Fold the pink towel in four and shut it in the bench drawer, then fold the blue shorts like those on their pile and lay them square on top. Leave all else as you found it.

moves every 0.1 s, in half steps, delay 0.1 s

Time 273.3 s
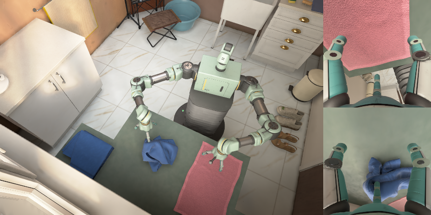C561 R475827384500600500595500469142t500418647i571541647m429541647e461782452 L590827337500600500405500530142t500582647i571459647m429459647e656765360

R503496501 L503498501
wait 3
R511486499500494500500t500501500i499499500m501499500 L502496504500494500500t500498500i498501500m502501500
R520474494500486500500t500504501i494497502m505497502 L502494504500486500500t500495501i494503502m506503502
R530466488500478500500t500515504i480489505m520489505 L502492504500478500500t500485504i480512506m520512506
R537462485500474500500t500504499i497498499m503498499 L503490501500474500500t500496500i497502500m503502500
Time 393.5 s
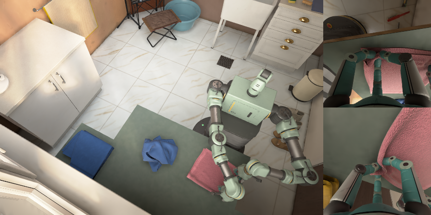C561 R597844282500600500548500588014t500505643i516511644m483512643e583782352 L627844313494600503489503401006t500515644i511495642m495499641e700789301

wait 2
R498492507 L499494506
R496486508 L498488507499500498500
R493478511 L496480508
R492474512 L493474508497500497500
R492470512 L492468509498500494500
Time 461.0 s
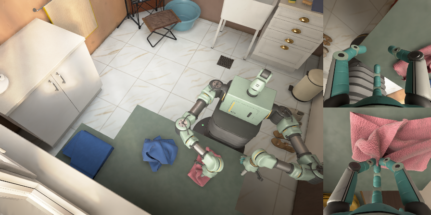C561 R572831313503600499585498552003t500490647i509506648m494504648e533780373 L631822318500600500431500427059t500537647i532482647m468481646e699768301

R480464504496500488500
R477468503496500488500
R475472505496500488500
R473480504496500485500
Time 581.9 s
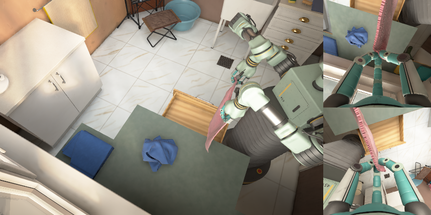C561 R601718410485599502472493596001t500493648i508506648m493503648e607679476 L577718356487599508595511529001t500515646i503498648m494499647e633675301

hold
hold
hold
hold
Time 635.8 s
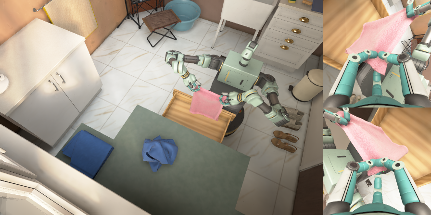C561 R566801455561576478428565525001t500491645i506498641m493508645e521794526 L607801433449577539439436547004t500511643i509498643m492495643e694793393

hold
hold
hold
hold
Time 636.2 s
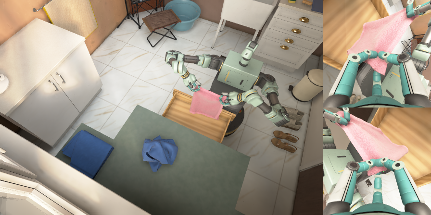C561 R566801455561576478428565525001t500491645i506498641m493508645e521794526 L607801433449577539439436547004t500511643i509498643m492495643e694793393

hold
hold
hold
hold
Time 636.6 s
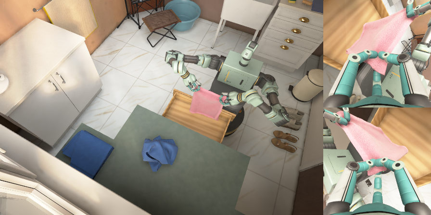C561 R566801455561576478428565525001t500491645i506498641m493508645e521794526 L607801433449577539439436547004t500511643i509498643m492495643e694793393

hold
hold
hold
hold
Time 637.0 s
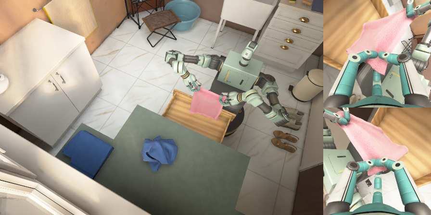C561 R566801455561576478428565525001t500491645i506498641m493508645e521794526 L607801433449577539439436547004t500511643i509498643m492495643e694793393

hold
hold
hold
hold
hold
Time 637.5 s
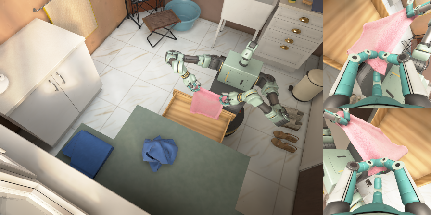C561 R566801455561576478428565525001t500491645i506498641m493508645e521794526 L607801433449577539439436547004t500511643i509498643m492495643e694793393

hold
hold
hold
R505500506501500502500 L508498506503500500500
R509502514503500500500 L510500512
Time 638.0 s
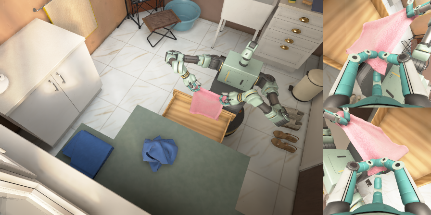C561 R566801455561576478428565525001t500491645i506498641m493508645e521794526 L607801433449577539439436547004t500511643i509498643m492495643e694793393

R513504523 L515502521504500499500
R517504527504500499500 L519504526503500497500
R517506530504500499500 L520506530505500496500
R517506530506498498500 L520506530
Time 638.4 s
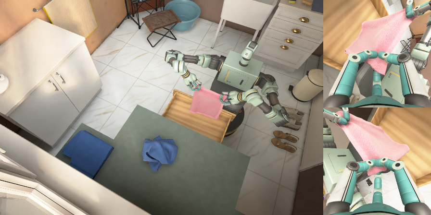C561 R568802458562576480429565527001t500491645i506498641m493508645e521794528 L608802436450576541439435546004t500511643i509498643m492495643e694794392

R516506529 L517506527504500499500
R515506524 L516506523504500499500
R509508511502500499500 L510508510
R500512497 L502512496
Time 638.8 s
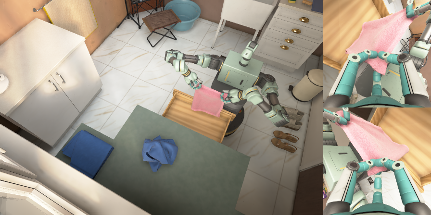C561 R570803462563576482429565527001t500491645i506498641m493508645e521796531 L611803440450576542438435544004t500511643i509498643m492495643e695796392

R493518485 L495516484
R489522478 L491520476
R486524473e500502484 L490522472
R486524470 L489524470
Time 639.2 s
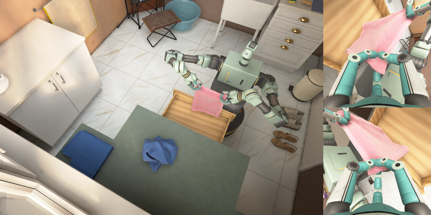C561 R569806460563575482430566528001t500491645i506498641m493508645e520797529 L609806438451576543438435544004t500511643i509498643m492495643e695798392

R483524467 L486524467
R482524466 L484526464
R481524461 L483524460
R480524460 L481524458
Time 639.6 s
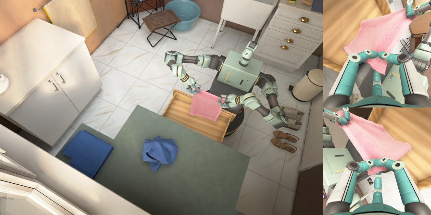C561 R566810454563575482430566528001t500491645i506498641m493508645e521797526 L607810433451576543438435544004t500511643i509498643m492495643e694800391

R477524457 L479524455
R476524455 L478522454
R475522451 L478522451
R475524451 L478522451
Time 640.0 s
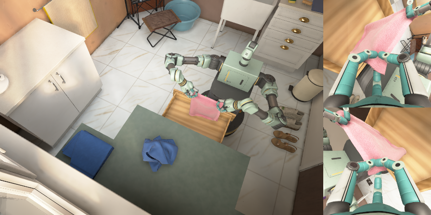C561 R562814447563575482430566528001t500491645i506498641m493508645e521798521 L603814425451576543438435544004t500511643i509498643m492495643e693802391

R475524451 L478524451
R475528451 L478528451
R476528452 L478530451498500501500
R476532452497500503500 L478532451
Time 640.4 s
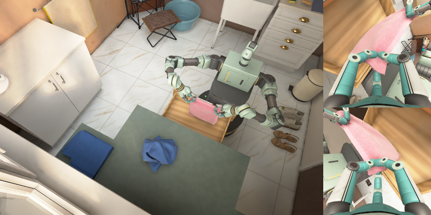C561 R558817440563575482430566528001t500491645i506498641m493508645e522799516 L599817419451576543438435544004t500511643i509498643m492495643e691803391

R475536453 L478534451496500501500
R476538455495500504500 L479538452
R477540457 L479538455494500502500
R479540458495500504500 L480540457
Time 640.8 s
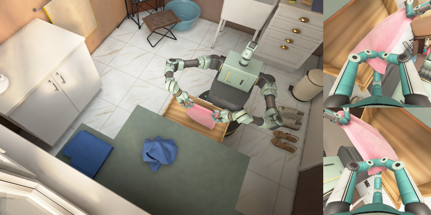C561 R554823432563575481429566527001t500491645i506498641m493508645e523801509 L594824410451576542438435545004t500511643i509498643m492495643e688806391

R481542461 L483542460495500504500
R482542466495502504500 L484542464
R486544470 L487544469495500504500
R487544475495500504500 L488544473
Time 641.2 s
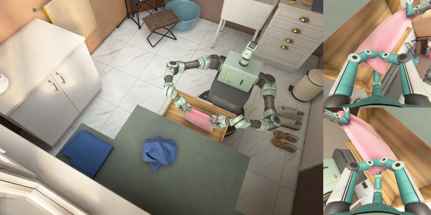C561 R551829426562576480429565526001t500491645i506498641m493508645e524803506 L591829404450576541439435546004t500511643i509498643m492495643e687808392

R488544476495500504500 L491544476494498502500
R489544480495500504500 L492544478494498502500
R490544482495500504500 L494542479494500502500
R493544485495500504500 L495542481495500504500
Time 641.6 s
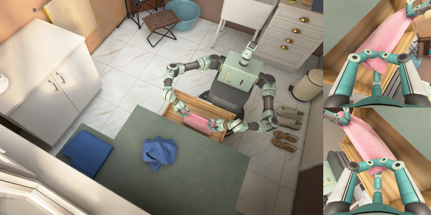C561 R548837422561576478428565525001t500491645i506498641m493508645e524807503 L589837400448577538440436547004t500511643i509498643m492495643e685813392

R493540485495500504500 L496540485
R496538488 L497538487497500503500
R495536491497500503500 L498536488496500501500
R496532493497500503500 L500532490496500501500
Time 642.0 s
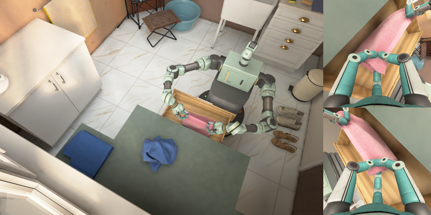C561 R547844419560576476427565523001t500491645i506498641m493508645e524810502 L588844397447576537441436548004t500511643i508498643m492495643e685816392

R497522497 L501522494
hold
R501504502
hold
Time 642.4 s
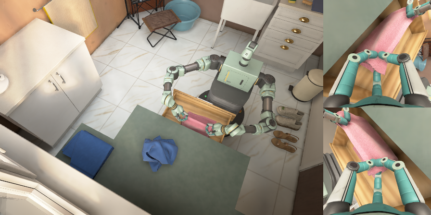C561 R546847418560576475427564522001t500491645i506498641m493508645e524811502 L587847396447577536441436549004t500511643i508498643m492495643e685818392

hold
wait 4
R504502505497500503500 L508502506498500501500
R508506509495500504500 L512506511497500503500
R510510512494500505500 L515508516495500504500
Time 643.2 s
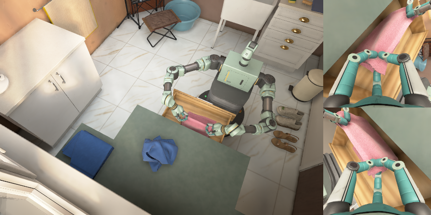C561 R547848419559576475427564522001t500491645i506498641m493508645e524812503 L587848397447577536441436550004t500511643i508498643m492495643e686818392

R513510515494500505500 L518510519494500505500
R514512517494500505500 L519512523491500505500
R514514520491500505500 L522514526491500505500
R515516521491500505500 L523514528491500505500
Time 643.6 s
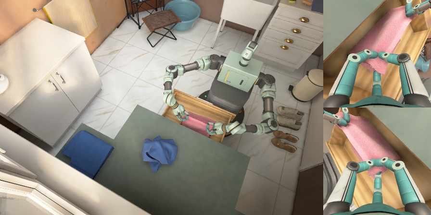C561 R548849420558577472425563520001t500491645i506498641m492508645e523813506 L589850400445577533442437552004t500511643i508498643m492495643e689820391

R517516524489500506500 L524516529489500506500
R519516526489500506500 L525516531489500506500
R520516528488500507500 L527516533488500507500
R521516529486500509500 L528516537486500509500
